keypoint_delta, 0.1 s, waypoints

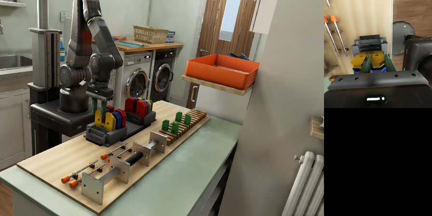R -216 449 1037, 0 100 0, -87 0 49, 37. Base. Camera 573, 5 35 94, 99 -14 0

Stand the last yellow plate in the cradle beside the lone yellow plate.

R500514500509500495492501505 B500500500
